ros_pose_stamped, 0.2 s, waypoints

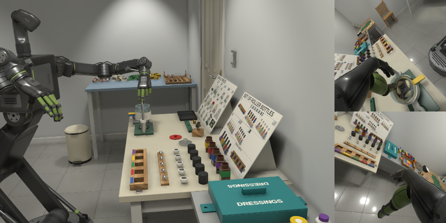R 365 -424 313, -1 0 -100, 100 0 -1, 96, tips 15 -12 123, 21 106 124, 4 106 125, -13 107 122, -28 104 102. L 507 304 187, -1 -1 -100, -17 98 0, 21, tips 15 -29 125, 24 -64 125, 7 -66 125, -10 -41 63, -22 -40 57. Base. Camera 965 -1310 597, -18 94 -28, 98 18 -3
right_pose: {position: {x: 0.3647, y: -0.4239, z: 0.3132}, orientation: {x: -0.707, y: -0.707, z: 0.002, w: 0.003}}
right_gripper: {position: 0.0960}
right_thumb: {thumb_x: 0.0150, thumb_y: -0.0120, thumb_z: 0.1231}
right_index: {index_x: 0.0211, index_y: 0.1057, index_z: 0.1242}
right_middle: {middle_x: 0.0040, middle_y: 0.1063, middle_z: 0.1253}
right_ring: {ring_x: -0.0125, ring_y: 0.1067, ring_z: 0.1216}
right_little: {little_x: -0.0281, little_y: 0.1044, little_z: 0.1022}
left_pose: {position: {x: 0.5067, y: 0.3041, z: 0.1872}, orientation: {x: 0.087, y: -0.996, z: 0.003, w: 0.005}}
left_gripper: {position: 0.0210}
left_thumb: {thumb_x: 0.0154, thumb_y: -0.0290, thumb_z: 0.1246}
left_index: {index_x: 0.0239, index_y: -0.0639, index_z: 0.1250}
left_middle: {middle_x: 0.0067, middle_y: -0.0662, middle_z: 0.1251}
left_ring: {ring_x: -0.0098, ring_y: -0.0409, ring_z: 0.0628}
left_little: {little_x: -0.0218, little_y: -0.0398, little_z: 0.0568}
base: {forward: 0.0000, left: 0.0000, turn_left: 0.000}

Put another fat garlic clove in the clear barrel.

right_pose: {position: {x: 0.3641, y: -0.4256, z: 0.3126}, orientation: {x: -0.707, y: -0.707, z: 0.001, w: 0.003}}
right_thumb: {thumb_x: 0.0149, thumb_y: -0.0120, thumb_z: 0.1231}
left_pose: {position: {x: 0.5064, y: 0.3010, z: 0.2134}, orientation: {x: 0.085, y: -0.996, z: 0.001, w: 0.005}}
left_gripper: {position: 0.0223}
left_thumb: {thumb_x: 0.0155, thumb_y: -0.0282, thumb_z: 0.1247}
left_index: {index_x: 0.0238, index_y: -0.0639, index_z: 0.1250}
left_middle: {middle_x: 0.0067, middle_y: -0.0682, middle_z: 0.1261}
left_ring: {ring_x: -0.0099, ring_y: -0.0409, ring_z: 0.0643}
left_little: {little_x: -0.0218, little_y: -0.0397, little_z: 0.0585}
base: {forward: 0.0000, left: -0.0001, turn_left: 0.000}
